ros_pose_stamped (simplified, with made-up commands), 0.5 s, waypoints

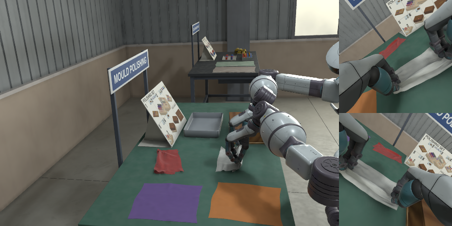R 651 -22 55, 1 -1 -100, 100 1 1, 0, tips 21 49 154, 30 64 155, 5 61 154. L 655 169 56, 0 -1 -100, -100 3 0, 0, tips 19 -48 153, 31 -62 155, 5 -61 154. Base. Camera 627 1549 733, 22 -92 -31, -98 -21 -6
right_pose: {position: {x: 0.6512, y: -0.0219, z: 0.0555}, orientation: {x: 0.703, y: 0.711, z: -0.001, w: 0.005}}
right_gripper: {position: 0.0000}
right_thumb: {thumb_x: 0.0212, thumb_y: 0.0489, thumb_z: 0.1537}
right_index: {index_x: 0.0301, index_y: 0.0645, index_z: 0.1550}
right_middle: {middle_x: 0.0053, middle_y: 0.0609, middle_z: 0.1544}
left_pose: {position: {x: 0.6555, y: 0.1687, z: 0.0562}, orientation: {x: 0.697, y: -0.717, z: 0.002, w: 0.001}}
left_gripper: {position: 0.0000}
left_thumb: {thumb_x: 0.0193, thumb_y: -0.0483, thumb_z: 0.1534}
left_index: {index_x: 0.0309, index_y: -0.0616, index_z: 0.1545}
left_middle: {middle_x: 0.0051, middle_y: -0.0610, middle_z: 0.1545}
base: {forward: 0.0000, left: 0.0000, turn_left: 0.000}

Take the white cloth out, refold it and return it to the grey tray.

right_pose: {position: {x: 0.6045, y: -0.0213, z: 0.0414}, orientation: {x: 0.704, y: 0.711, z: -0.003, w: 0.004}}
right_gripper: {position: 0.0004}
right_thumb: {thumb_x: 0.0239, thumb_y: 0.0756, thumb_z: 0.1431}
right_index: {index_x: 0.0289, index_y: 0.0477, index_z: 0.1476}
right_middle: {middle_x: 0.0065, middle_y: 0.0523, middle_z: 0.1498}
left_pose: {position: {x: 0.6082, y: 0.1690, z: 0.0418}, orientation: {x: 0.697, y: -0.717, z: 0.001, w: 0.003}}
left_gripper: {position: 0.0002}
left_thumb: {thumb_x: 0.0243, thumb_y: -0.0737, thumb_z: 0.1435}
left_index: {index_x: 0.0291, index_y: -0.0457, index_z: 0.1476}
left_middle: {middle_x: 0.0068, middle_y: -0.0520, middle_z: 0.1503}
base: {forward: 0.0000, left: -0.0001, turn_left: 0.000}
